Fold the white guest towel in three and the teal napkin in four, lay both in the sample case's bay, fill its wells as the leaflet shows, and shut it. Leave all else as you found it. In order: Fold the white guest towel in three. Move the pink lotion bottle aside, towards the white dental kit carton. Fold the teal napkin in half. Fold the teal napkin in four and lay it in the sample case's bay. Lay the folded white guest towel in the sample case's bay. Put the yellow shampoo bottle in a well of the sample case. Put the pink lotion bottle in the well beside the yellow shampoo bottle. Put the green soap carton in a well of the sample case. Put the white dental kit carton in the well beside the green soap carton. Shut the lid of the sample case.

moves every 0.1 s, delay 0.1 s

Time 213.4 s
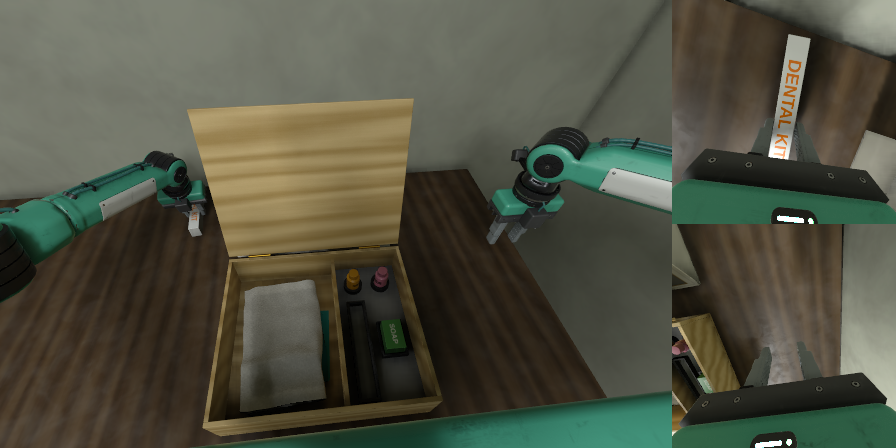C549 R592630353500600500600500510038e654561285 L397668407493597525597500524028e382586307 E494549

L499499499500500500497
hold
hold
L500497499e503497503
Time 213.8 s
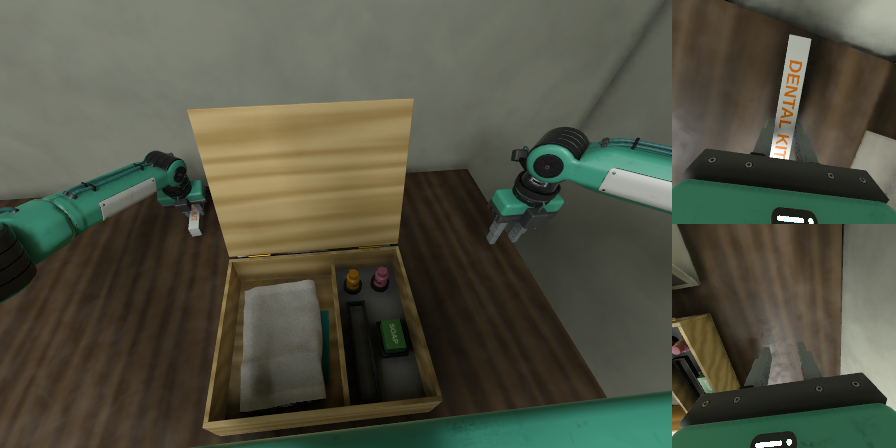C549 R592630353500600500600500510038e654561285 L397668407493597525597501524027e382586307 E494549

L500488498e499492502
L500477497
L502468488
L505464477
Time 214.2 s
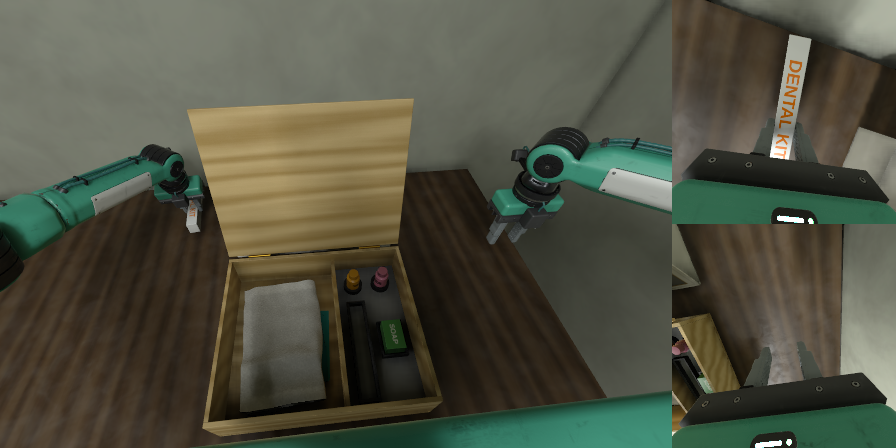C549 R592630353500600500600500510038e654561285 L397662406493597525597501524027e380583307 E494549

L510471464500501499500
L513480454e470487474
L514485449499501499500e472490472
L514485448e476491474
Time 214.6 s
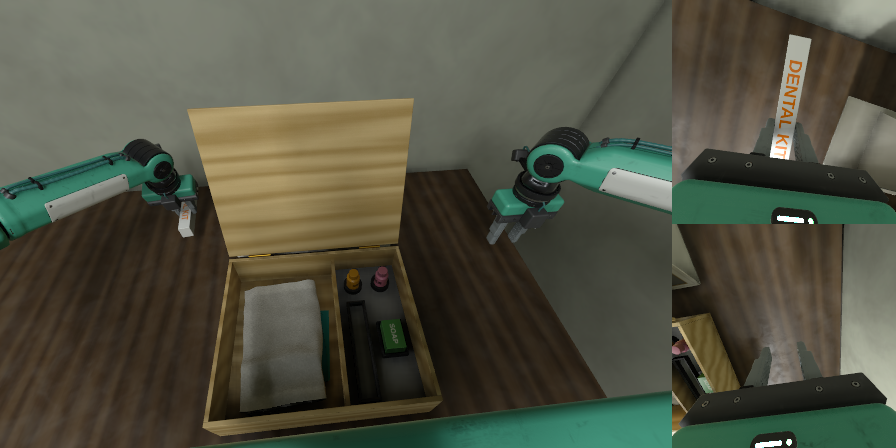C549 R592630353500600500600500510038e654561285 L403649388494596526597500523027e365575294 E494549

L514485448499502500500e478491474
L514485448e480493474
L515485448499501499500e483493476
L515485448499501499500
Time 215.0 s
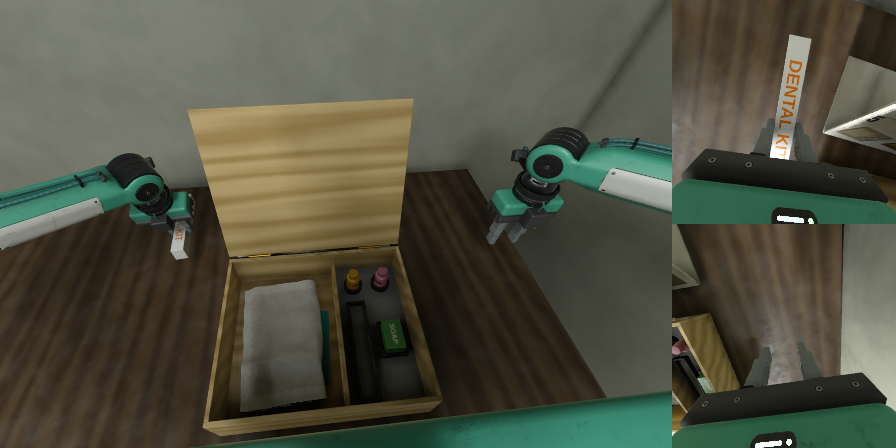C549 R592630354500600500600500510038e654561285 L408643369494596526598501521027e357572285 E494549

L515484449
L516485449499502500500
L519486450
L523486452500501499500e493494487
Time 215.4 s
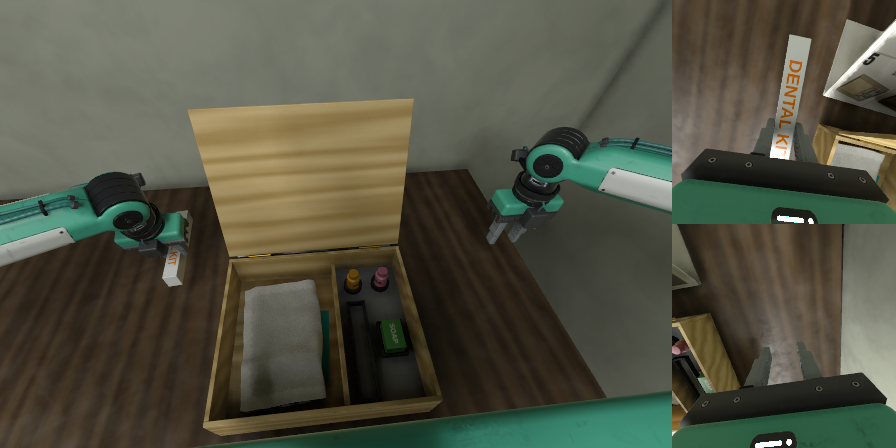C549 R592630354500600500600500510038e654561286 L415637347494597525598501519027e351569274 E494549

L529488455500502499500
L535490459499502500500
L542494465
L546496471499501500500
